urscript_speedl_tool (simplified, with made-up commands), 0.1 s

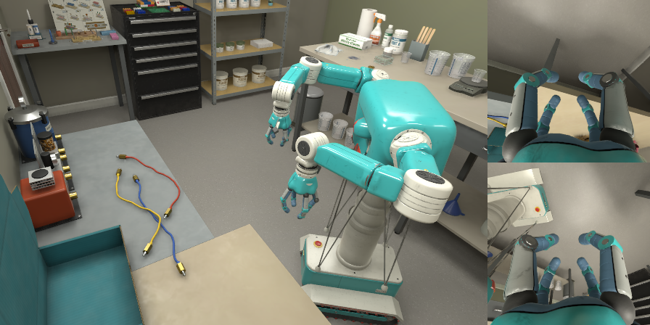R 168 668 1109, 2 99 12, -48 -9 87, 44, tips 0 -29 123, 29 0 123, 0 29 123, -29 0 123. L 193 673 717, -7 99 -11, 98 8 15, 44, tips 0 29 123, 29 0 123, 0 -29 123, -29 0 123. Base. Camera 768, 3 58 82, 100 -5 0

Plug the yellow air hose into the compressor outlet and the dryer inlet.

right: speedl(in_tool([0.000, 0.000, 0.000, 0.00, 0.00, 0.00]), a=5)
right: rq_move(165)
right: set_thumb([0.000, 0.000, 0.000])
right: set_index([0.000, 0.000, 0.000])
right: set_middle([0.000, 0.000, 0.000])
right: set_ring([0.000, 0.000, 0.000])
left: speedl(in_tool([0.000, 0.000, 0.000, 0.00, 0.00, 0.00]), a=5)
left: rq_move(165)
left: set_thumb([0.000, 0.000, 0.000])
left: set_index([0.000, 0.000, 0.000])
left: set_middle([0.000, 0.000, 0.000])
left: set_ring([0.000, 0.000, 0.000])
set_base([-0.073, 0.020, -0.45])
